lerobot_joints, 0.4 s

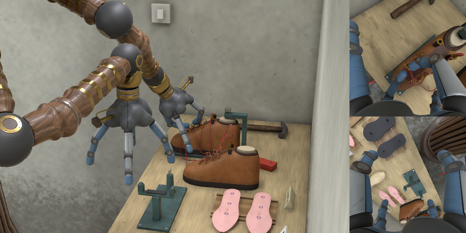R joints 73 61 -103 134 60 -101 -29, 467 -260 1074, 0 0 -100, 0 100 0, 195, tips 0 -110 179, 109 0 179, 0 109 179, -109 0 179. L joints -43 78 135 105 -15 -38 59, 670 338 903, 51 25 -82, 86 -23 46, 14, tips 0 17 163, 143 0 160, 0 -17 163, -138 0 164. Torso joints 546. Base. Camera 549 -1653 1790, 3 92 -39, 100 -3 -1
{"right_j1.pos": 72.7, "right_j2.pos": 61.3, "right_j3.pos": -102.8, "right_j4.pos": 133.5, "right_j5.pos": 60.4, "right_j6.pos": -100.9, "right_j7.pos": -28.8, "right_grip.pos": 100, "right_thumb_x.pos": 0.0, "right_thumb_y.pos": -109.6, "right_thumb_z.pos": 178.9, "right_index_x.pos": 109.4, "right_index_y.pos": 0.0, "right_index_z.pos": 179.0, "right_middle_x.pos": 0.0, "right_middle_y.pos": 109.4, "right_middle_z.pos": 179.0, "right_ring_x.pos": -109.4, "right_ring_y.pos": 0.0, "right_ring_z.pos": 179.0, "left_j1.pos": -42.5, "left_j2.pos": 78.4, "left_j3.pos": 134.9, "left_j4.pos": 105.4, "left_j5.pos": -15.1, "left_j6.pos": -38.3, "left_j7.pos": 59.2, "left_grip.pos": 7, "left_thumb_x.pos": 0.0, "left_thumb_y.pos": 17.2, "left_thumb_z.pos": 163.0, "left_index_x.pos": 143.1, "left_index_y.pos": -0.2, "left_index_z.pos": 159.9, "left_middle_x.pos": 0.0, "left_middle_y.pos": -16.5, "left_middle_z.pos": 163.2, "left_ring_x.pos": -138.1, "left_ring_y.pos": 0.0, "left_ring_z.pos": 164.4, "t1.pos": 545.7, "forward.pos": 0.0, "left.pos": 0.0, "turn_left.pos": 0.0}

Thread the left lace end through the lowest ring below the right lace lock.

{"right_j1.pos": 72.6, "right_j2.pos": 61.3, "right_j3.pos": -102.8, "right_j4.pos": 133.5, "right_j5.pos": 60.4, "right_j6.pos": -100.9, "right_j7.pos": -28.7, "right_grip.pos": 100, "right_thumb_x.pos": 0.0, "right_thumb_y.pos": -109.6, "right_thumb_z.pos": 178.9, "right_index_x.pos": 109.4, "right_index_y.pos": 0.0, "right_index_z.pos": 179.0, "right_middle_x.pos": 0.0, "right_middle_y.pos": 109.4, "right_middle_z.pos": 179.0, "right_ring_x.pos": -109.4, "right_ring_y.pos": 0.0, "right_ring_z.pos": 179.0, "left_j1.pos": -37.8, "left_j2.pos": 80.6, "left_j3.pos": 134.6, "left_j4.pos": 106.7, "left_j5.pos": -21.7, "left_j6.pos": -46.4, "left_j7.pos": 58.5, "left_grip.pos": 7, "left_thumb_x.pos": 0.0, "left_thumb_y.pos": 16.6, "left_thumb_z.pos": 162.7, "left_index_x.pos": 144.9, "left_index_y.pos": -0.2, "left_index_z.pos": 158.3, "left_middle_x.pos": 0.0, "left_middle_y.pos": -16.2, "left_middle_z.pos": 163.3, "left_ring_x.pos": -146.3, "left_ring_y.pos": 0.0, "left_ring_z.pos": 157.8, "t1.pos": 545.7, "forward.pos": 0.0, "left.pos": -0.1, "turn_left.pos": 0.0}
